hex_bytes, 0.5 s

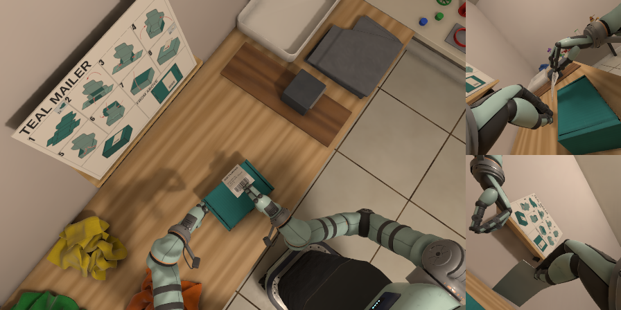R 46 1008 115, -61 48 63, -34 -87 35, 0, tips 11 35 105, 14 42 105, 4 44 105. L -81 1027 49, 25 94 24, -40 32 -86, 0, tips 12 -35 105, 18 -42 105, 3 -41 105. Base. Camera 1197, 0 98 22, 100 0 0

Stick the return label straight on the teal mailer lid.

80371D81A7EB860975FF88008008008018057FA800800800800800800800800800FFF8017F47F37F180A7FB800800800800800800
